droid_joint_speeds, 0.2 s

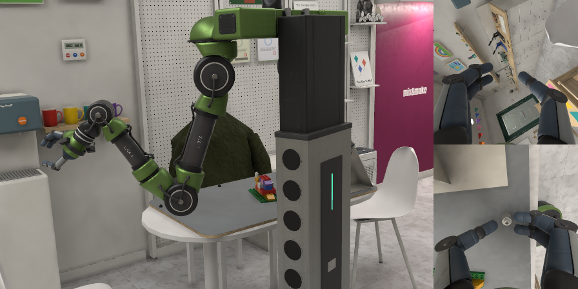R joints 89 -10 111 37 -87 112, 151 -560 762, 0 0 -100, -95 32 0, 24, tips 0 -21 130, 12 20 131, -12 20 131. L joints 46 12 135 0 -107 -45, 491 550 1113, 91 28 -29, -39 38 -84, 43, tips 0 31 145, 12 -29 146, -12 -29 146. Torso joints 589. Base. Camera -913 1263 1422, 68 -71 -20, -73 -68 -4

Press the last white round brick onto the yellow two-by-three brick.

[0.00, 0.00, -0.01, 0.00, 0.01, 0.00, 0.81, 0.000, 0.000, 0.000, 0.000, 0.000, 0.000, 0.000, 0.000, 0.000, 0.00, 0.00, 0.00, 0.00, 0.00, 0.00, 0.66, 0.000, 0.000, 0.000, 0.000, 0.000, 0.000, 0.000, 0.000, 0.000, 0.000, 0.000, 0.000, 0.00]
